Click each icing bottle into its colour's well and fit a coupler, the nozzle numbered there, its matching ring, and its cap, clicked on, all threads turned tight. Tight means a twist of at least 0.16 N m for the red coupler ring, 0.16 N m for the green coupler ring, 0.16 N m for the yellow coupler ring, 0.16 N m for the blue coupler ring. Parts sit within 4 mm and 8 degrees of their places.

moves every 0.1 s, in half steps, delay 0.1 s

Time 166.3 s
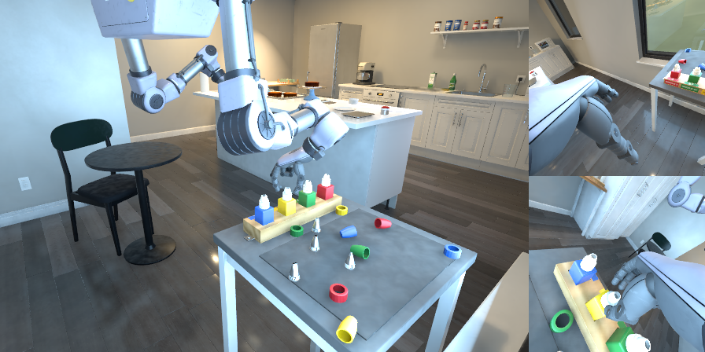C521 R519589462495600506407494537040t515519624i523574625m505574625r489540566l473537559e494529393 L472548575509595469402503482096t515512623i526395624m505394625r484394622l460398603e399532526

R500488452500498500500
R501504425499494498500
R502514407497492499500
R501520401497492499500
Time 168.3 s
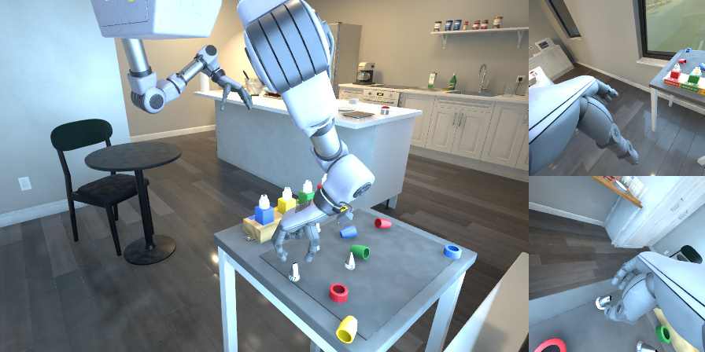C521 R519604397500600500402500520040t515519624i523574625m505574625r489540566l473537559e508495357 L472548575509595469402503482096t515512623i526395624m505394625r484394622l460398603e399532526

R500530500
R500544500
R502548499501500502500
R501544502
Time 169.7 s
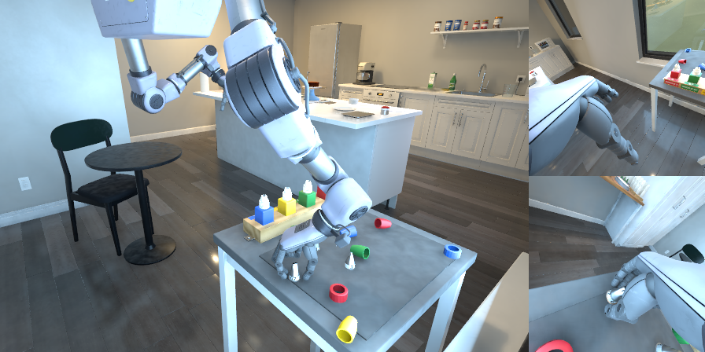C521 R519617397499600501402499520032t515523624i522569626m505569625r489540566l473537559e500509365 L472548575509595469402503482096t515512623i526395624m505394625r484394622l460398603e399532526

Rt500504500i499494500m500495500
Rt500504500i499494500m500495500
Rt500504500i499494500m500495500
Rt500505500i499494500m500495500
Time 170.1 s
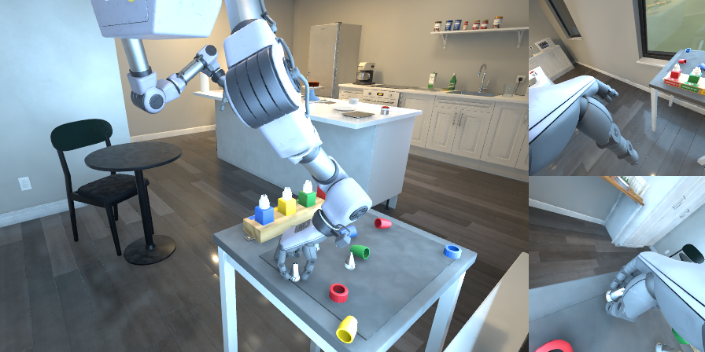C521 R519617397499600501402499520022t515526624i522562626m505563625r489540566l473537559e500509365 L472548575509595469402503482096t515512623i526395624m505394625r484394622l460398603e399532526

Rt500501500i499494500m500495500
Rt500504499i500497499m500499499
Rt501510498i500496498m500497498r500500498l500500499
Rt502516496i500494497m500496497r500500497l500500497
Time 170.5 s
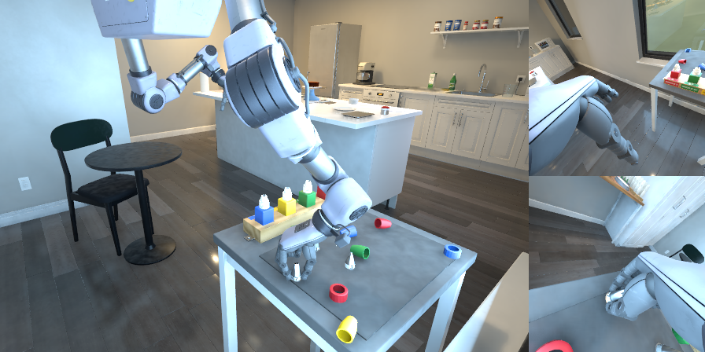C521 R519617397499600501402499520019t515526625i521559626m505561625r489540566l473537559e500509365 L472548575509595469402503482096t515512623i526395624m505394625r484394622l460398603e399532526

Rt502516495m500494497
R500498500t502516495i499492497m500493497r500500497
R500482500t501515496i499491497r500500497l500500498
R502464504l500500498
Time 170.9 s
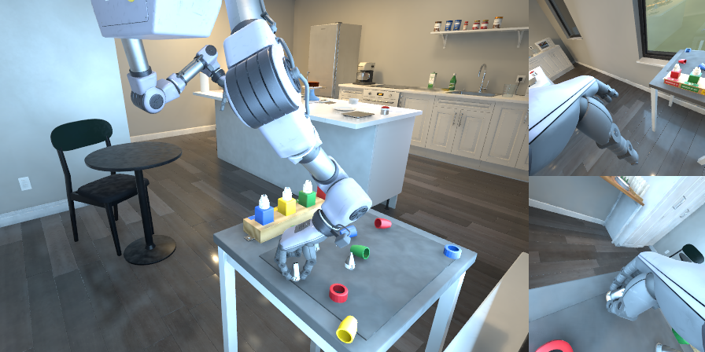C521 R519617397499600501402499520017t515529624i522559625m505561625r489540562l473537556e501508364 L472548575509595469402503482096t515512623i526395624m505394625r484394622l460398603e399532526

R507456521500502500500r500500497l500500498
R511456543502504499500l500501498
R515458572502506499500
R519458590500508500500t502515496r500501498l500501498
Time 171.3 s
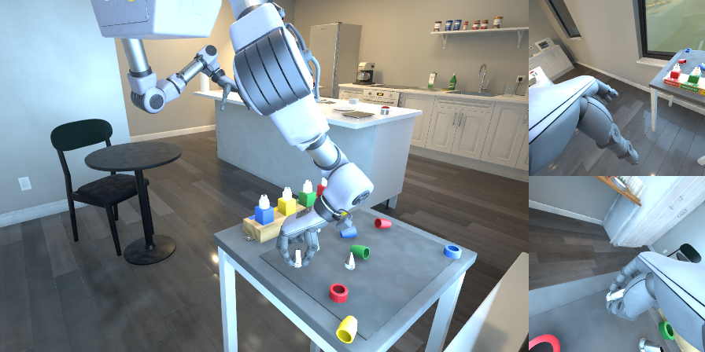C521 R521607403500600501402500522017t514528624i521559625m505561625r489540559l473538554e505503361 L472548575509595469402504482096t515512623i526395624m505394625r484394622l460398603e399532526

R522460604500510500500
R524462608500510500500
R522464604500510500500r500501499l500501499
R522462604500512500500
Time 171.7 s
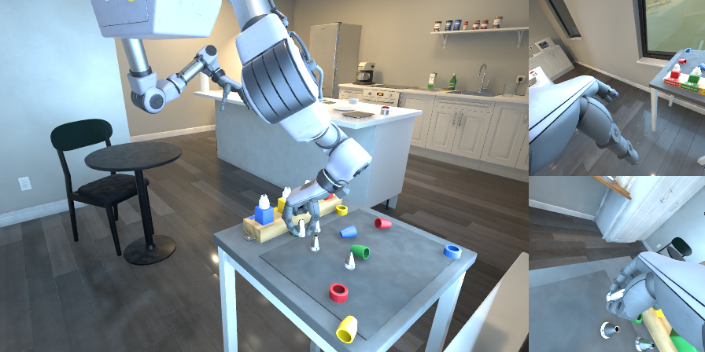C521 R525599425500600501404500529017t515528624i521559625m505561625r488541557l473539552e506511369 L472548575509595469402503482096t515512623i526395624m505394625r484394622l460398603e399532526

R523462606500512500500
R522464604500512500500r500501499l500501499
R522464604500512500500
R522462604500510500500
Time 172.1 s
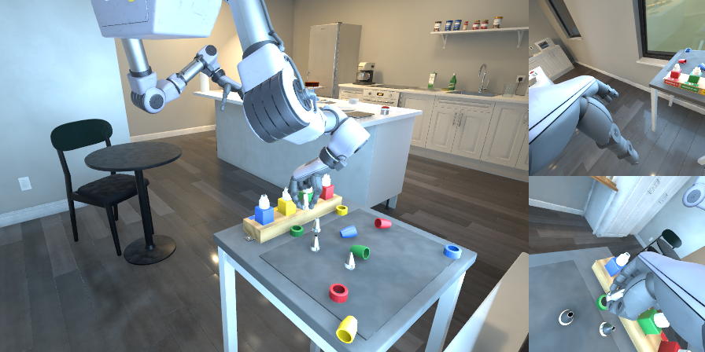C521 R530591447500600501407500537017t515528624i521559625m505561625r488542556l472540551e506522383 L472548575509595469402503482096t515512623i526395624m505394625r484394622l460398603e399532526

R522464604500510500500
R522466602500510500500
R520472588
R517482571500504500500
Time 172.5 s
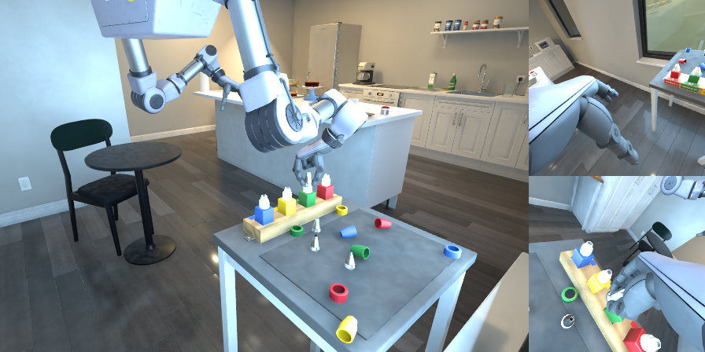C521 R535584468500600500410500543017t515528624i521559625m505561625r488543556l472540551e506531403 L472548575509595470402503482096t515512623i526395624m505394625r484394622l460398603e399532526

R510498546500504500500
R504510523
R501512506
hold
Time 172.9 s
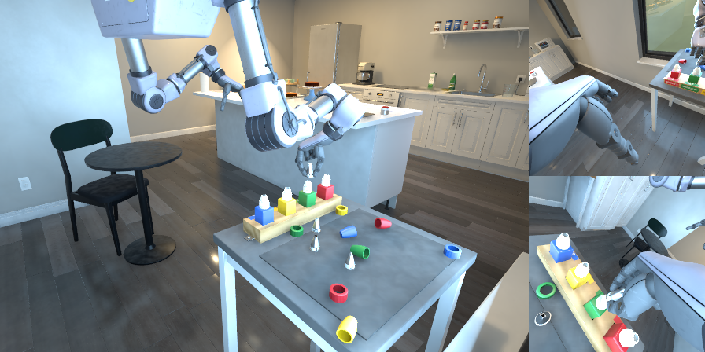C521 R537584477500600500411500545017t515528624i521559625m505561625r488543556l472540551e505533411 L472548575509595469402503482096t515512623i526395624m505394625r484394622l460398603e399532526

hold
hold
R497512499503500501500
R496520500506500504500
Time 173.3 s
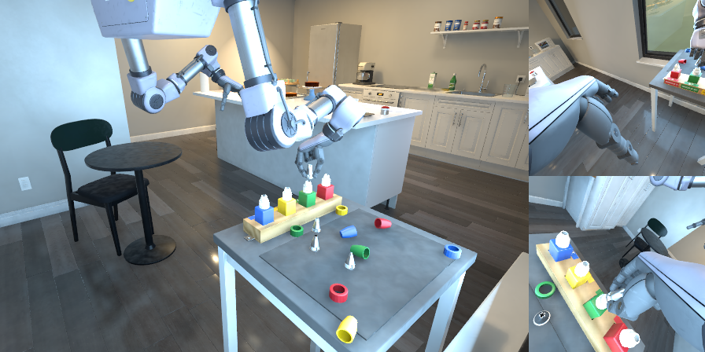C521 R537585477500600501411499545017t515528624i521559625m505561625r488543556l472540551e505533411 L472548575509595469402503482096t515512623i526395624m505394625r484394622l460398603e399532526

R496516500
R498510501
R498512501
R500516500
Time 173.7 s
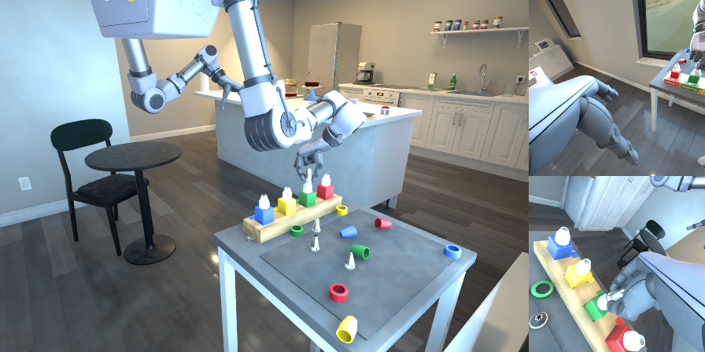C521 R536588477498600503411497545017t515528624i521559625m505561625r488543556l472540551e504533411 L472548575509595469402503482096t515512623i526395624m505394625r484394622l460398603e399532526

R500518500
R500516500
R500512500
R500508500
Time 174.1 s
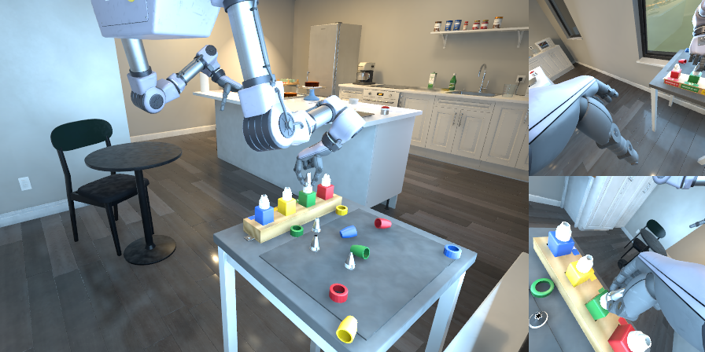C521 R536591477498600503411497545017t515528624i521559625m505561625r488543556l472540551e504534412 L472548575509595469402503482096t515512623i526395624m505394625r484394622l460398603e399532526

hold
R500502500
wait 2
Rt501508499i500496499m500496499
Rt500499500i500499500m500499500
Ri500501500m500501500
hold
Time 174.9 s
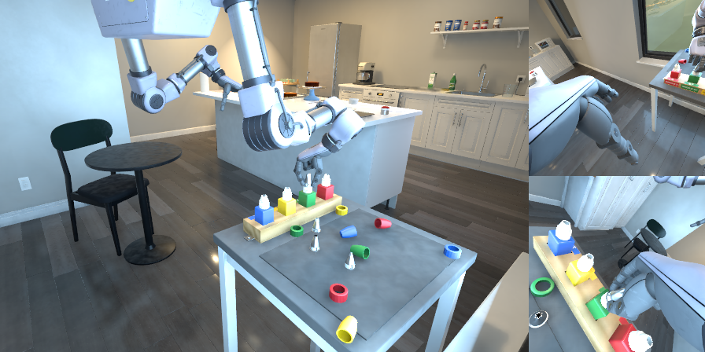C521 R536591477498600503411497545019t515527625i522560626m505561625r488543556l472540551e504534412 L472548575509595469402503482096t515512623i526395624m505394625r484394622l460398603e399532526

Rt500500499i500501500m500502500
Rt500499500i500502500
Rt500495500i501505500m500505500r500500501
Rt500493500i501511500m500509500r500498505l500499504
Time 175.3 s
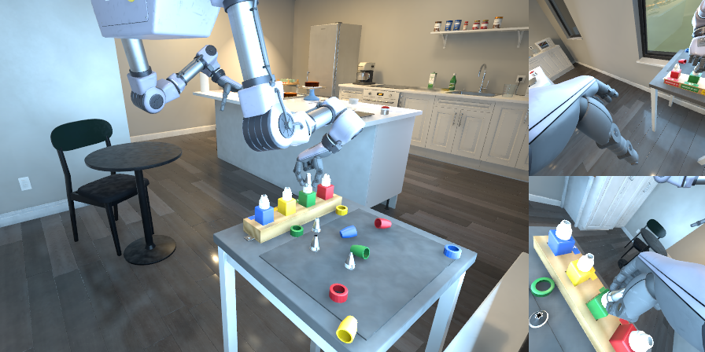C521 R536592477498600503411497545023t514525624i522562626m505564625r488543556l472540551e504534412 L472548575509595469402503482096t515512623i526395624m505394625r484394622l460398603e399532526

Rt501493500i501512500m500510500r500499505
Rt501496500r500499505l500499504
Rt501500500r500499505l500499504
Rt500501500r500499505l500499504
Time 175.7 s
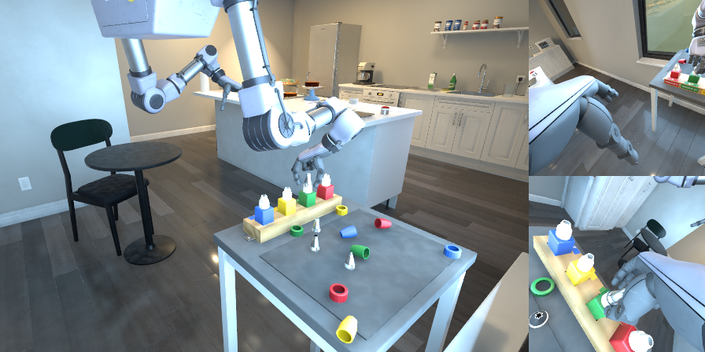C521 R536592477498600503411497545040t515519624i523574626m505574625r489541562l473539555e504534412 L472548575509595469402503482096t515512623i526395624m505394625r484394622l460398603e399532526

Rl500499504
hold
R500488500
R500470500
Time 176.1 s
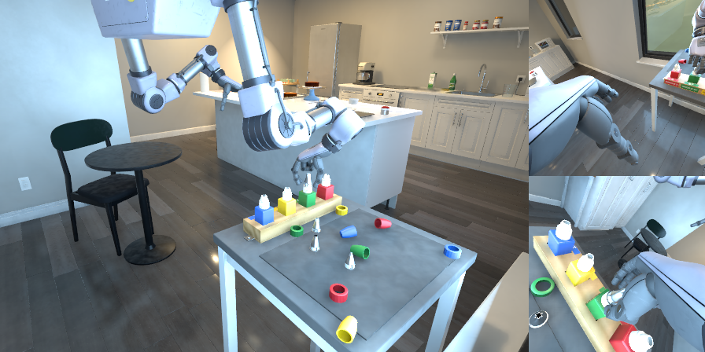C521 R536591477498600503411497545040t515520624i523574626m505574625r489540566l473538559e504534412 L472548575509595469402503482096t515512623i526395624m505394625r484394622l460398603e399532526

R500460496
R501460487
R501472469
R500490447498498501500
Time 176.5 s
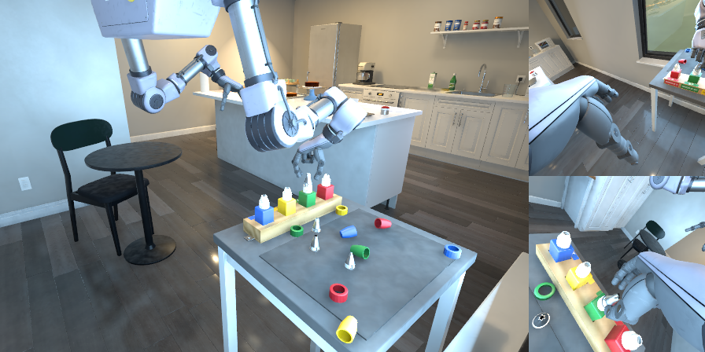C521 R536583474499600503411498545040t515520624i523574626m505574625r489540566l473538559e506532405 L472548575509595469402504482096t515512623i526395624m505394625r484394622l460398603e399532526

R500512428498496501500
R499528410500496500500
R501536399499494498500
R501542394497494499500
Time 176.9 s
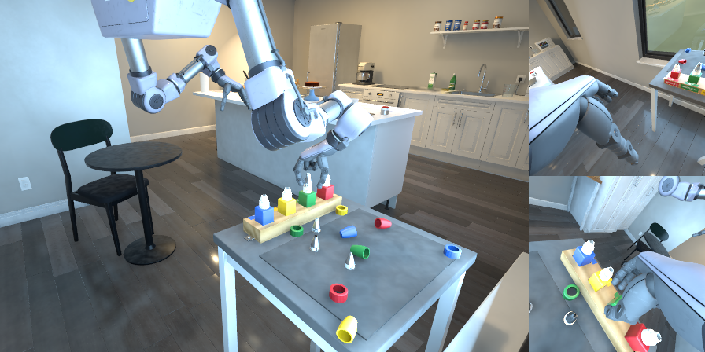C521 R536588456499600502409498542040t515520624i523574626m505574625r489540566l473538559e510523388 L472548575509595469402504482096t515512623i526395624m505394625r484394622l460398603e399532526

R502544396497494499500
R500544397499494498500
R500542403499494498500
R500542417
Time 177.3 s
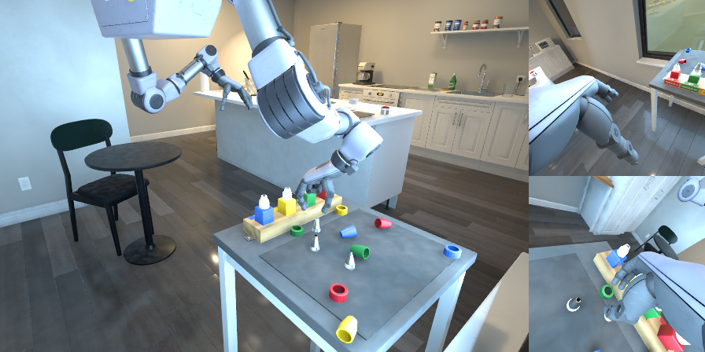C521 R536597434500600501408500538040t515520624i523574626m505574625r489540566l473538559e512513374 L472548575509595469402504482096t515512623i526395624m505394625r484394622l460398603e399532526

R501538443498498501500
R499534470498498501500
R499526492
hold
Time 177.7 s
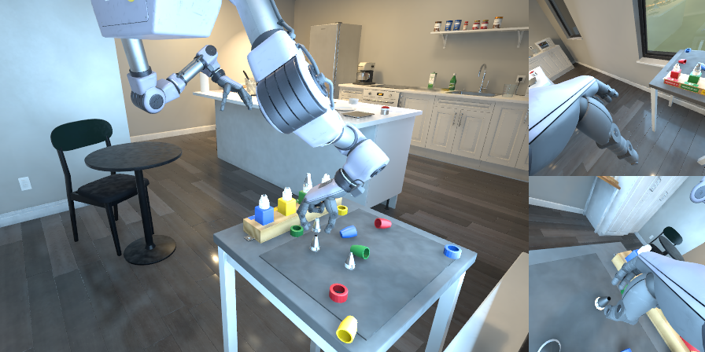C521 R536604426500600500407500537040t515520624i523574626m505574625r489540566l473538559e511513374 L472548575509595469402503482096t515512623i526395624m505394625r484394622l460398603e399532526

R500502500
hold
hold
R500514500
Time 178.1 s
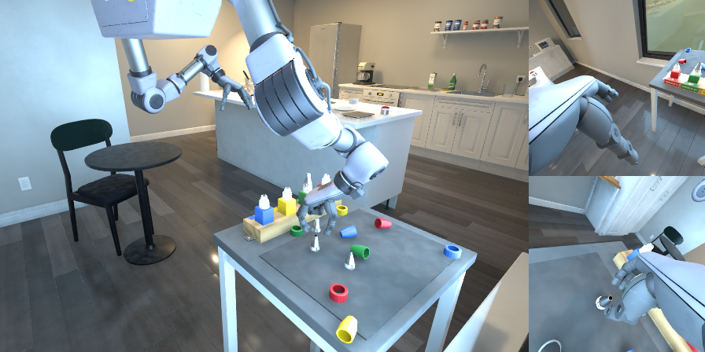C521 R536604426500600500407500537040t515520624i523574626m505574625r489540566l473538559e511514374 L472548575509595469402503482096t515512623i526395624m505394625r484394622l460398603e399532526

R500530500
R498542501502500499500
R500548500
R500544500
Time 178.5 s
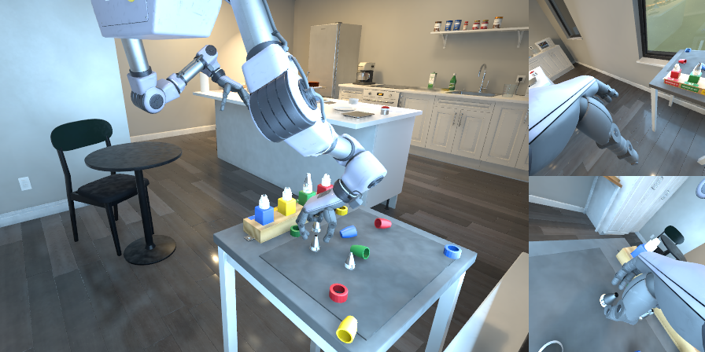C521 R536612426500600501407500537040t515520624i523574626m505574625r489540566l473538559e508519380 L472548575509595469402503482096t515512623i526395624m505394625r484394622l460398603e399532526

R500534500
R500518500
hold
hold
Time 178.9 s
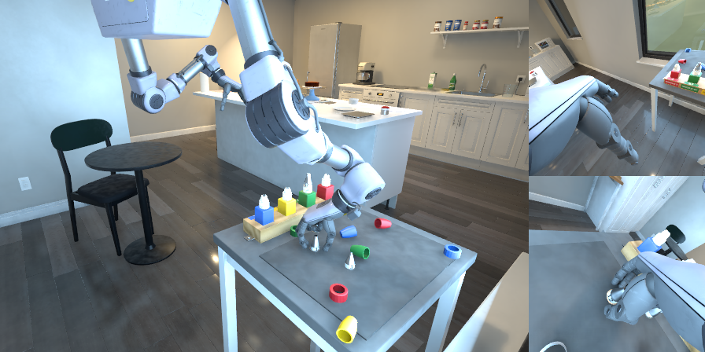C521 R536617426500600501407500537040t515520624i523574626m505574625r489540566l473538559e507522384 L472548575509595469402503482096t515512623i526395624m505394625r484394622l460398603e399532526

Rt500501500i500497500m500498500
Rt500505500i499494500m500495500
hold
Ri499494500m500495500
Rt500503500i499494500m500495500
Rt500503500i499494500m500495500
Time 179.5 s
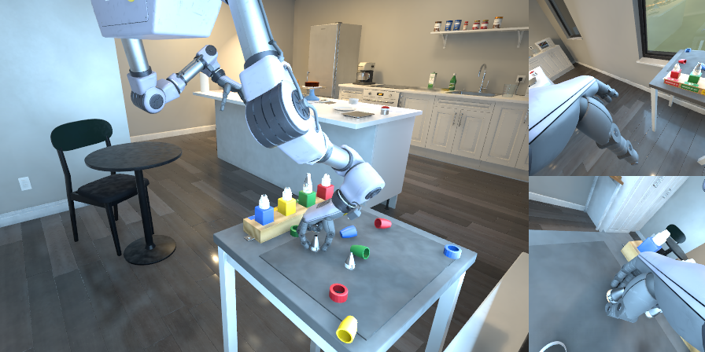C521 R536617426500600501407500537029t515524624i522568626m505568625r489540566l473538559e507522384 L472548575509595469402503482096t515512623i526395624m505394625r484394622l460398603e399532526

R500500500t500504500i499493499m500495500
Rt500504500i499493499m500495500
Rt500504500i499494500m500495500
Rt499500500i500499500m500499500
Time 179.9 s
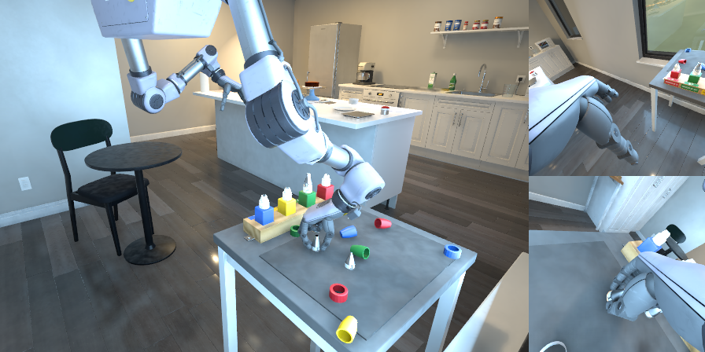C521 R536617426500600501407500537019t515527624i522561625m505562626r489540566l473538559e507522383 L472548575509595469402503482096t515512623i526395624m505394625r484394622l460398603e399532526

Rt500506499i500499499m500498499
Rt501512497i500497498m500496498r500500497l500500497
R500498500t502515496i500494498m500494497
R500480500m500493497r500500497
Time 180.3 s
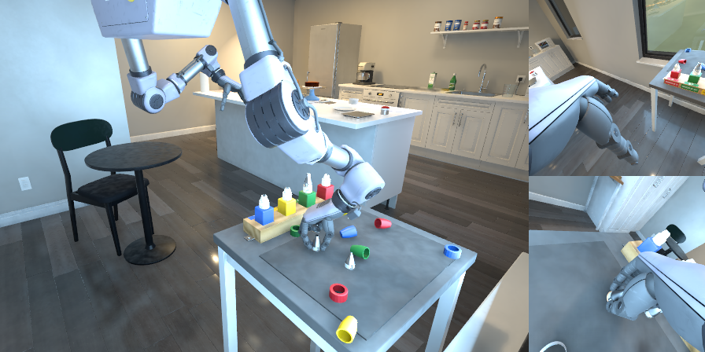C521 R536617426500600501407500537017t515529624i522560625m505562626r489540564l473538558e507522383 L472548575509595469402503482096t515512623i526395624m505394625r484394622l460398603e399532526

R498456501t501513496i499493498m500491496r500500497l500500498
R492430506l500500498
R478410514500500500500r500500497l500500498
R469402518r500501497l500500498
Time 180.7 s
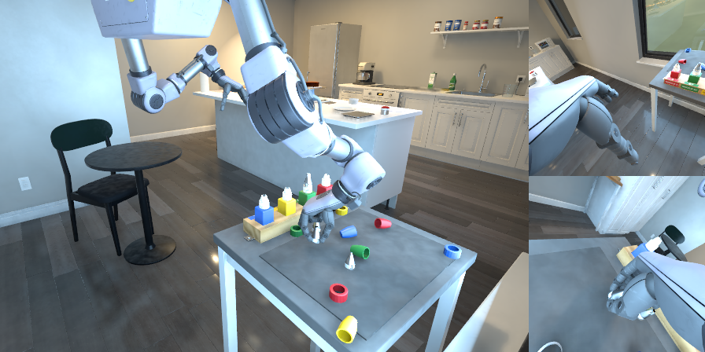C521 R535606427501600500407501537016t515530624i521559625m505562625r489540561l473538555e509514373 L472548575509595469402503482096t515512623i526395624m505394625r484394622l460398603e399532526

R463406521
R456416529r500501497l500501498
R450432531
R446450535
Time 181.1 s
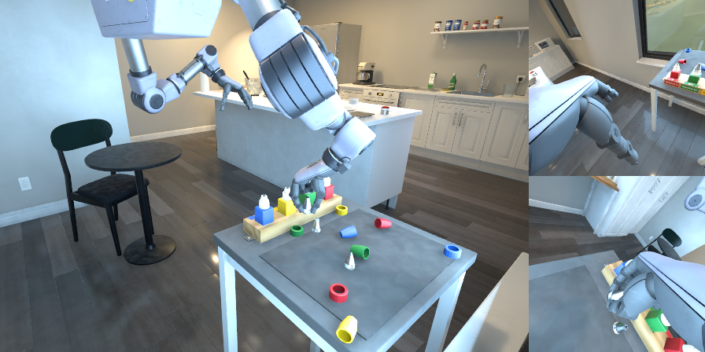C521 R527587432501600500407501537016t515530624i521559625m505562625r488542557l473539553e513503364 L472548575509595469402504482096t515512623i526395624m505394625r484394622l460398603e399532526

R444466536r500501499l500501498
R437482541
R428492545
R427500548
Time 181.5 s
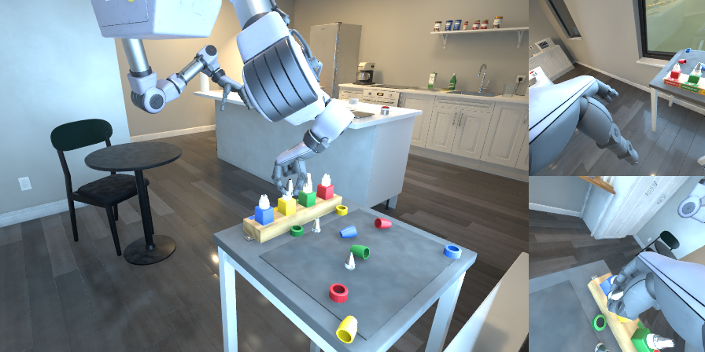C521 R514581440501600501407500537016t515530624i521559625m505562625r488543556l472540551e497512368 L472548575509595469402503482096t515512623i526395624m505394625r484394622l460398603e399532526

R431506546
R455514531498500501500
R476520515
R493514503
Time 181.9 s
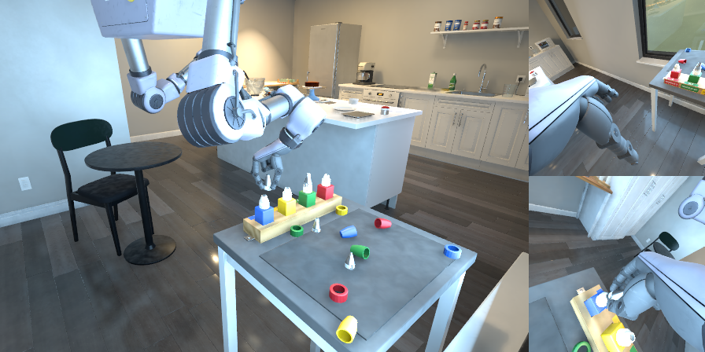C521 R502583449500600500407500537016t515530624i521559625m505562625r488543556l472540551e475523382 L472548575509595470402503482096t515512623i526395624m505394625r484394622l460398603e399532526

hold
hold
hold
hold
R498512496505500502500
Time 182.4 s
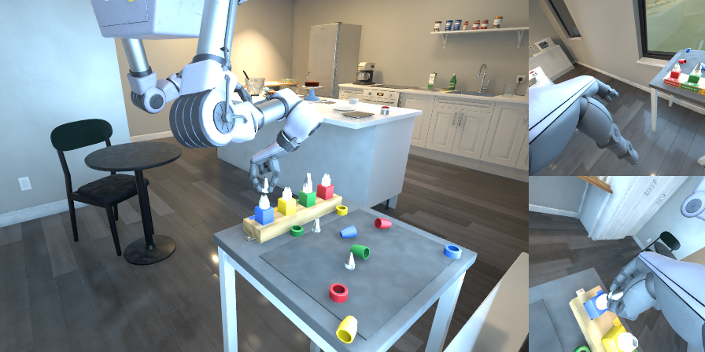C521 R501584449500600500407500537016t515530624i521558625m505562625r488543556l472540551e475524383 L472548575509595469402503482096t515512623i526395624m505394625r484394622l460398603e399532526

R495520494510500502500
R495516494
R497510499
R501512502
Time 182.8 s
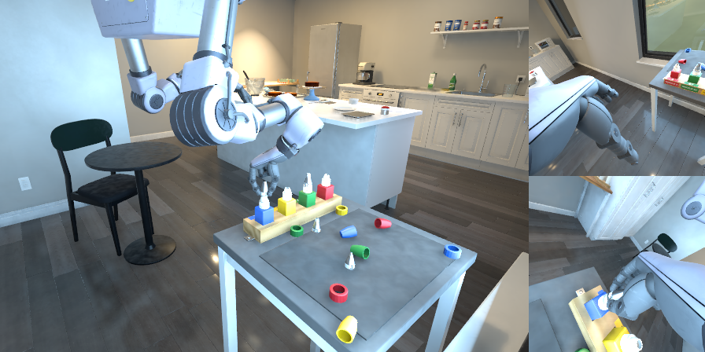C521 R501587448499600504407498537016t515530624i521558625m505562625r488543556l472540551e475522380 L472548575509595469402503482096t515512623i526395624m505394625r484394622l460398603e399532526

R500516500
R500518500
R500516500
R500512500
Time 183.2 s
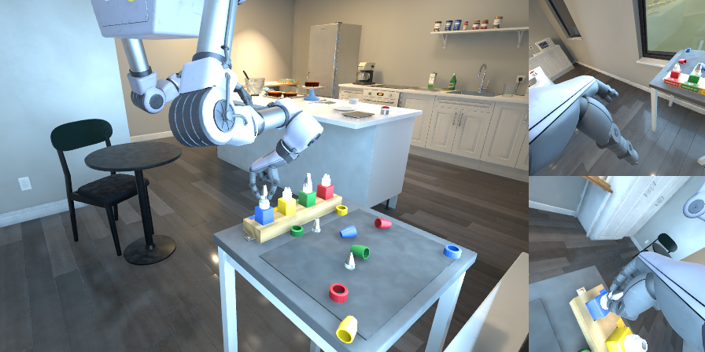C521 R501590448499600504407497537016t515530624i521558625m505562625r488543556l472540551e475523382 L472548575509595469402503482096t515512623i526395624m505394625r484394622l460398603e399532526

R500508500
hold
hold
hold
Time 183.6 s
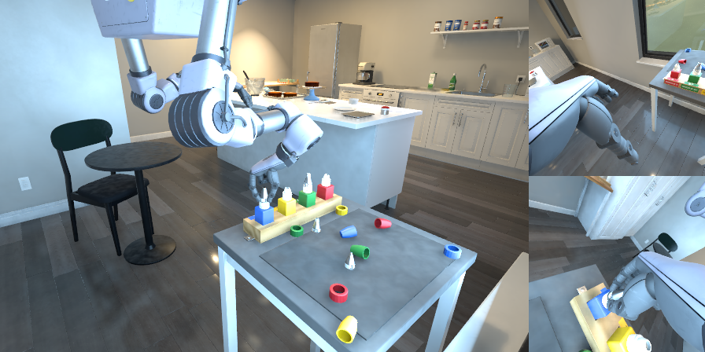C521 R501592448499600504407498537016t515530624i521558625m505562625r488543556l472540551e474523382 L472548575509595469402504482096t515512623i526395624m505394625r484394622l460398603e399532526

Rt501510498i500496499m500493497
Rt500503499i500499499m500498499
Rt500499500i500501500m500501500
hold
Rt500499500i500501500m500501500
Ri500501500m500501500
Rt500497500i500503500m500503500
Rt500493500i501509500m500507500r500499503l500499502
Rt500491501i501513501m500509500r500498506l500499504
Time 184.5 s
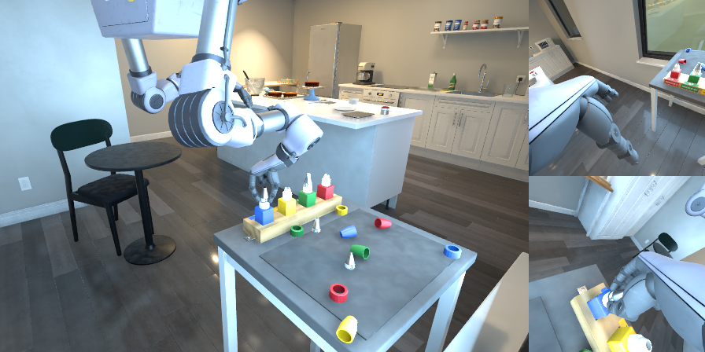C521 R501592448499600504407498537022t515526624i522561625m505566625r488543556l472540551e474523382 L472548575509595469402503482096t515512623i526395624m505394625r484394622l460398603e399532526

Rt500494501r500498508l500499504
Rt500498500l500499505
Ri500502500r500500504l500499505
hold
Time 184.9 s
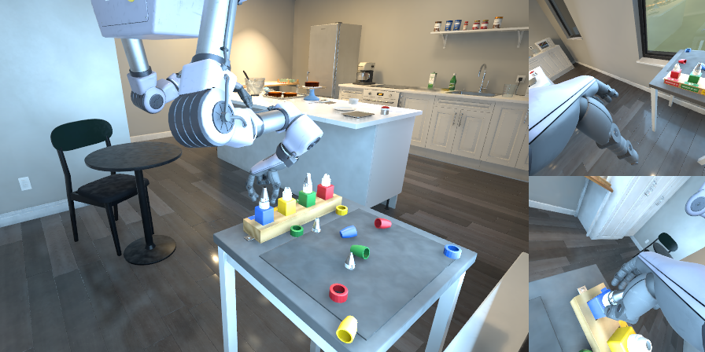C521 R501592448499600504407498537039t515520625i523573626m505574626r489540564l473538556e474523382 L472548575509595469402503482096t515512623i526395624m505394625r484394622l460398603e399532526

Rr500500502
Rl500500501
hold
R500496500
R500480500
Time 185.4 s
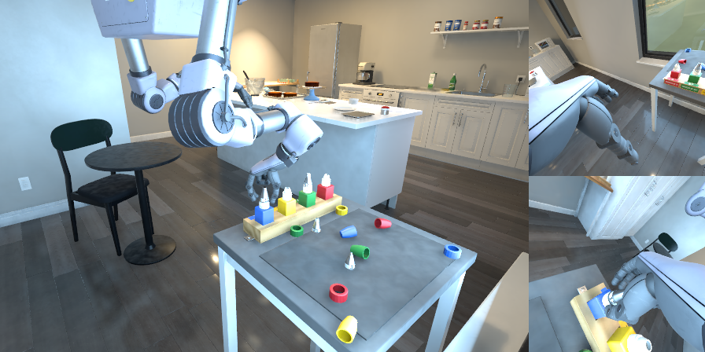C521 R501591448499600504407498537039t515520624i523574626m505574626r489540566l473538559e474523382 L472548575509595469402503482096t515512623i526395624m505394625r484394622l460398603e399532526

R501460497501502502500
R504442498500508500500
R508436499500516500500
R518450501500520500500
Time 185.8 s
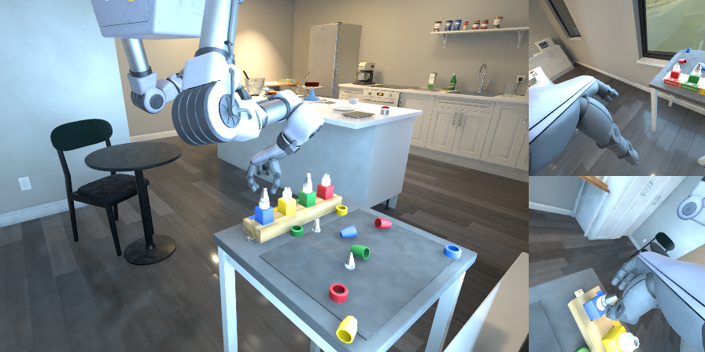C521 R501581448500600504409498542039t515520624i523574626m505574626r489540566l473538559e480519375 L472548575509595469402503482096t515512623i526395624m505394625r484394622l460398603e399532526

R536470502500522500500
R561486503500532500500
R583494504498542501500
R590504506498548501500
